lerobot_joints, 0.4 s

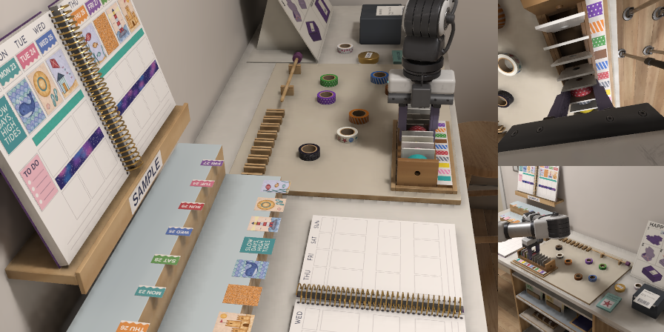R joints 51 97 -105 135 -95 74 -16, 565 87 64, 0 1 -100, -99 -16 0, 41. Torso joints 648. Camera 442 1105 647, 35 -77 -53, -93 -37 -8
{"j1.pos": 50.8, "j2.pos": 97.4, "j3.pos": -104.5, "j4.pos": 134.8, "j5.pos": -94.7, "j6.pos": 73.9, "j7.pos": -15.6, "grip.pos": 37, "t1.pos": 648.1}

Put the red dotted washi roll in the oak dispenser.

{"j1.pos": 50.7, "j2.pos": 97.4, "j3.pos": -104.7, "j4.pos": 134.8, "j5.pos": -94.9, "j6.pos": 73.8, "j7.pos": -15.5, "grip.pos": 68, "t1.pos": 647.9}
